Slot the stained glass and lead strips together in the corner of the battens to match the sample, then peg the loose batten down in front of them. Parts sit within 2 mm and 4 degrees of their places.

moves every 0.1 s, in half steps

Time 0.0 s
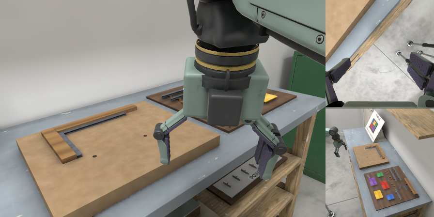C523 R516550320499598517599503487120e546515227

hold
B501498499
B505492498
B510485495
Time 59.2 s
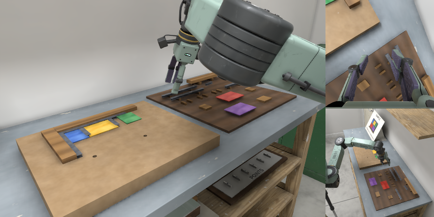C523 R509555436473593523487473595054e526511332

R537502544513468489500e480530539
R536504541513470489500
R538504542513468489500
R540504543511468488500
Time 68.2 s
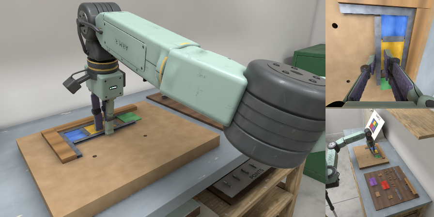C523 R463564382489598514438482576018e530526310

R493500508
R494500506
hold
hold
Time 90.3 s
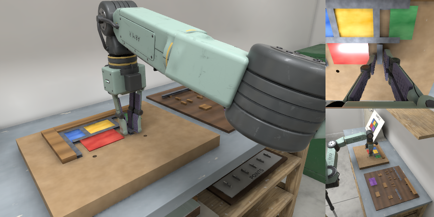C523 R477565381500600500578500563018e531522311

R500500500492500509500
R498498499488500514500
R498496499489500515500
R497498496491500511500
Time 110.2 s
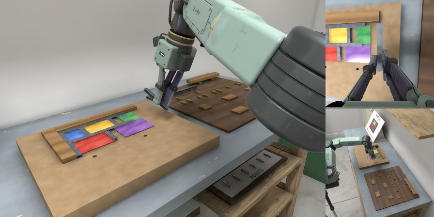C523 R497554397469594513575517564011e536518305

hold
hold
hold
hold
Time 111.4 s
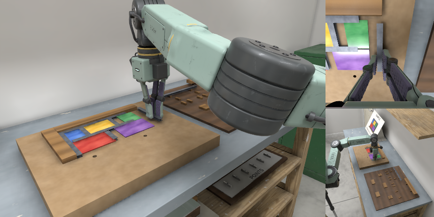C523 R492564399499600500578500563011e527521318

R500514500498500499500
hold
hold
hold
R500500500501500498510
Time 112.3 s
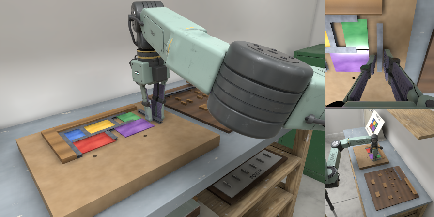C523 R492565399500600500578500563018e527522318

R498498499491500511500
R498498499489500515500
R499498497489500512500
R499498497490500510500
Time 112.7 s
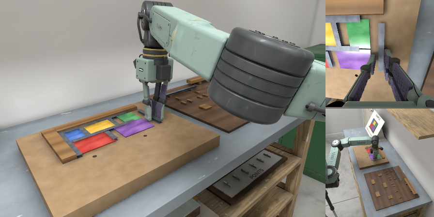C523 R491565399491599492577512562018e528519320

R497498498492500509500
R491498492496500507500
R485500487
R478500483
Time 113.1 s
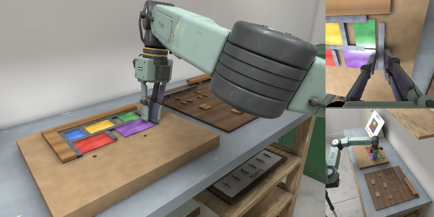C523 R489564397487598489577517562018e528517320

R478500483
R479500484
R483500486
R486500488
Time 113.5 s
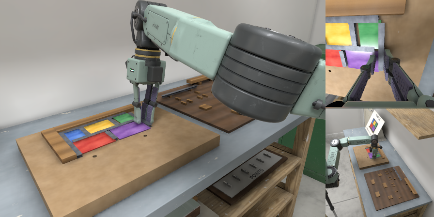C523 R484564393487599489577517562018e529518318

R489500491
R490500494
R492500493
R494500494
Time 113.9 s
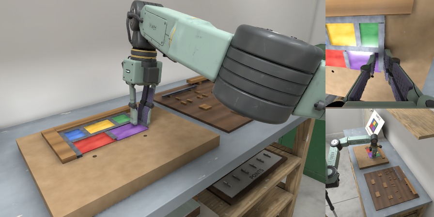C523 R483564392487599489577517562018e529518318

hold
hold
R502498501500498500503
R503496504
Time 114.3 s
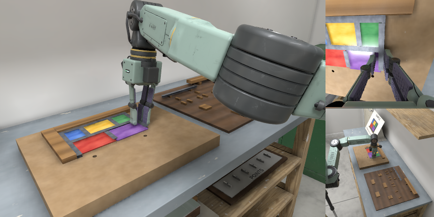C523 R482564392487599489576517563020e529518318

R504480505500498500500
R506466510501494503500
R514464524504484505500
R521470540508474507500
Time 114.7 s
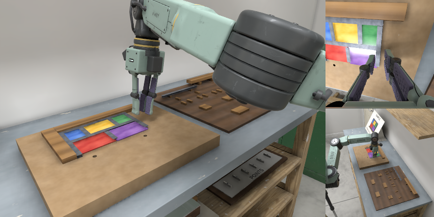C523 R485557396485598490570517570021e529514320

R526478547513472510500
R527486550517472510500
R530494549520470509500
R528498548522472510500
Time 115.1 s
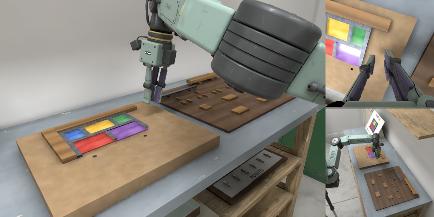C523 R491555407479598499551512585021e529512322

R527500550525474509500e497508498
R526500547524474507500e496510500
R528500548525474505500e497508501
R528500548525474505500e496508503
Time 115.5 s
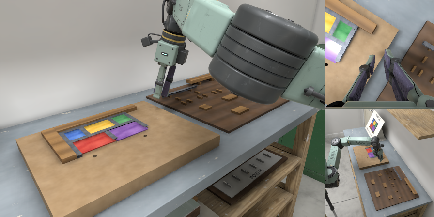C523 R496555416473596511535499594021e529513322

R529500551525474500500e494504510
R530500553523472497500e491504520
R530502556519470495500e491496532
R531502559517468491500e491492541
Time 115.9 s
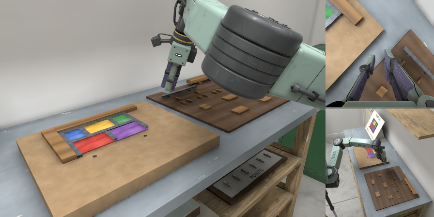C523 R504555430471593521510482598021e527513327

R531500559515468490500e490494547
R531500559513470489500
R533500560516468488500
R531500559516468488500
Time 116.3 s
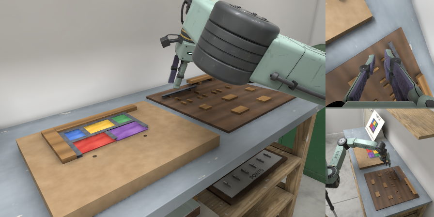C523 R511555443474593524485471595021e525512337

R531502559513468489500
R530504561513468489500
R531504559514468487500e487524555
R532504557514470487500e485534556
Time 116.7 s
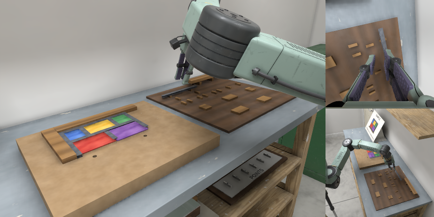C523 R518556456476593527459465584021e523513349

R527508554511472488500e492520551
R525506549510474490500
R521504537508480493500
R514502524505488496500
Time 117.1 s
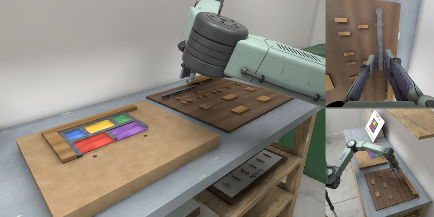C523 R523557465478593529443463573021e522515359

R505502512502494497500
hold
hold
R501500498
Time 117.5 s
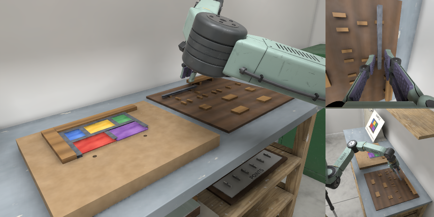C523 R523557466478593529441464572021e522515360

R500500500
R497506505493500496500
R492514509485500489500
R490522513479500484500
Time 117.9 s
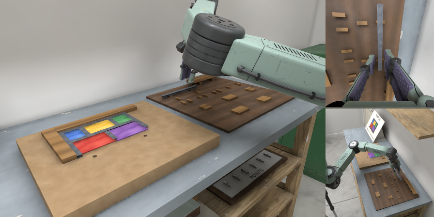C523 R522559467482595524440470574021e523516364

R489524515476500482500
R489524515476500482500
R491522511477500485500
R493520508482500487500
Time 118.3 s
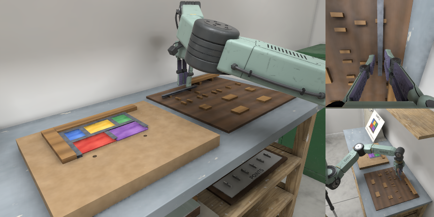C523 R520564470496600506437492577021e525518377

R497518505487500490500
R499518502
R500518500498500499500
R500512500
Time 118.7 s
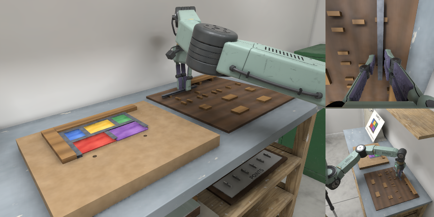C523 R520568471500600500437500578021e526521382

R500504500
hold
hold
R500500500500500500479
hold
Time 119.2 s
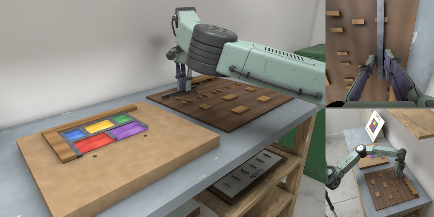C523 R520569471500600500437500578021e525521382

hold
hold
hold
hold
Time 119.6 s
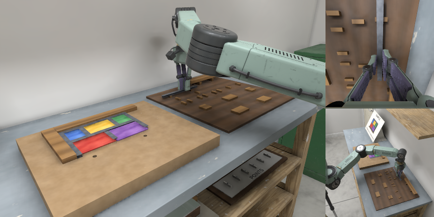C523 R520569471500600500437500578011e525521382

hold
hold
R500496500
R500478500
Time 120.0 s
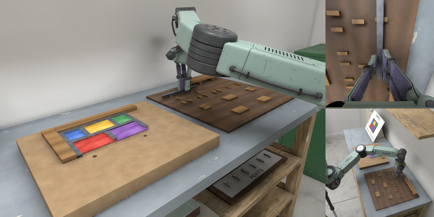C523 R520568471500600500437500578011e525521382

R498456495502500501500
R493434475508500507500
R487424454515500513500
R480440429521500519500
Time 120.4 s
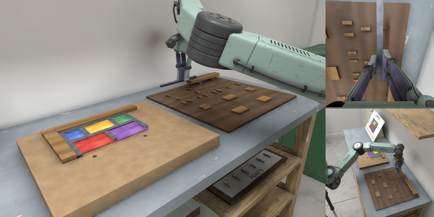C523 R519558467496600504437494578011e525514373

R474466412524500523500e484490365
R469484400521500523500
R469496395515500522500
R468500395506498517500
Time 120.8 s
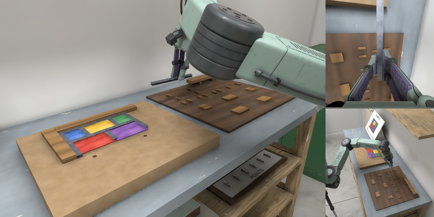C523 R512551444476595522441468574011e524513342

R468500397500498509500
R465502395493498505500
R464502393491498504500
R465500395492498502500
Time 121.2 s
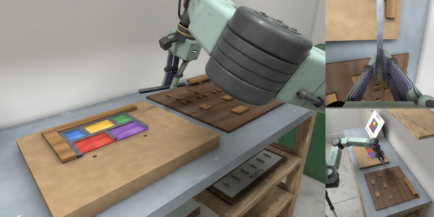C523 R505551421470593520442466574011e529514321

R465500395490498501500
R465500395489498503500
R465500395491498504500e536516433
R464504393489498503500
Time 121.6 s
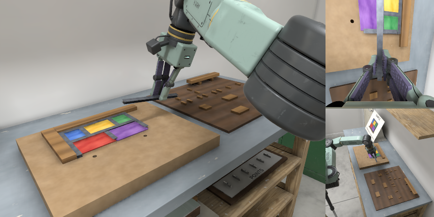C523 R497551398468594514442469575011e536517305

R463508394489498503500
R468508402492498502500
R472510411492498502500
R477508434492498502500
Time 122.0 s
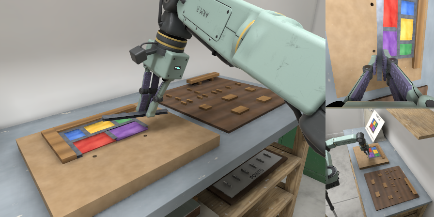C523 R490553376466594507442473577011e545521292

R484506454
R492504477
hold
hold
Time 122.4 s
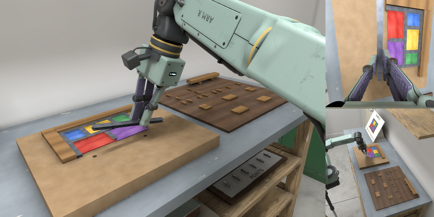C523 R488554370466594505441474577011e548522289

hold
R495506502498500492500
R487514502496500482500
R485522503496500475500
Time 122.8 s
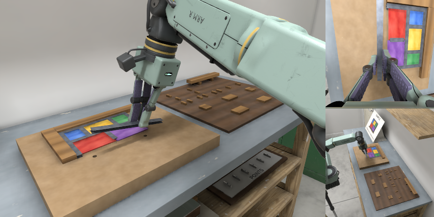C523 R486555370472596504440479577011e545522292

R482524504495500472500
R485524503496500475500e474490534
R487522502498500476500e481482530
R490518501497500480500e484488525
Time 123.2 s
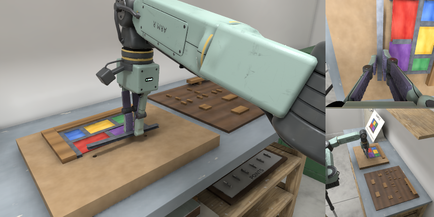C523 R483560371493600501437495578011e539520299

R493516501496500486500
R497518501498500495500
R500518500
R501512498500500500500
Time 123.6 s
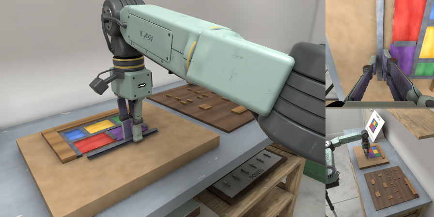C523 R482564371499600500437500578011e537521301

hold
hold
R500502500500500500510
R500502500500500500507
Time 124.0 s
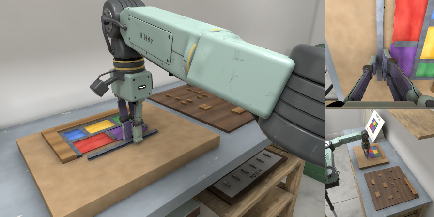C523 R482565371500600500437500578011e537521301

hold
hold
R500498500
R499498502507500504500
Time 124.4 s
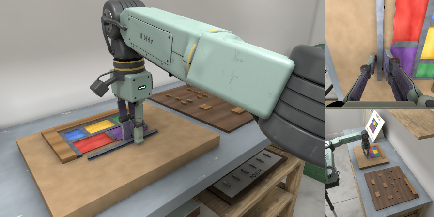C523 R482565371500600500437500578018e537521301

R499498502515500511500
R498498499514500512500
R499498502512500511500
R497498505511500509500
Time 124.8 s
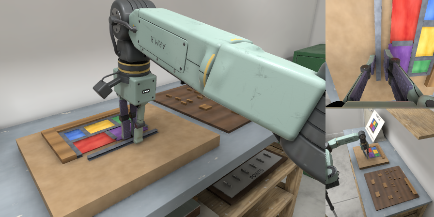C523 R482565371491599511438486577018e541524295

R493498508509500505500
R488500514
R486500517
R489500515
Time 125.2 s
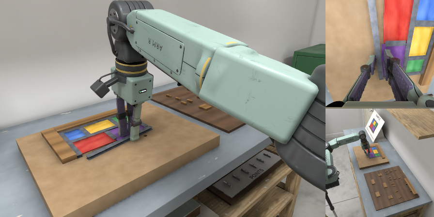C523 R479564374489599513438483577018e540525296

R492500509
R492500509
R493500508
R494500503
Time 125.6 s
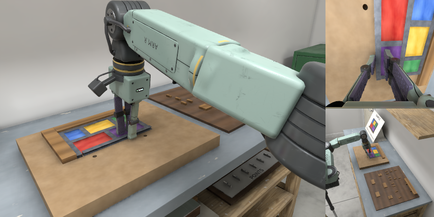C523 R478564376489599513438483577018e538525298

R495500497
hold
R498500499
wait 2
R501500498500500500526
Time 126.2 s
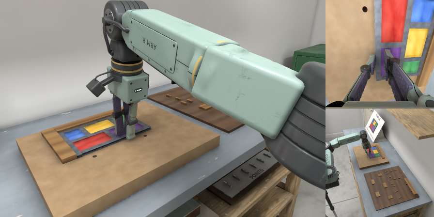C523 R477564375489599513438483577018e538525298

R504496497
R505478498
R507462508499500502500
R520456534499500506500
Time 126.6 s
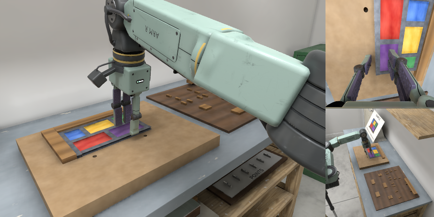C523 R478559376488598513438482576043e539522299

R535460561499498511500
R544474580498498515500
R550488586500500521500
R551498589503500520500
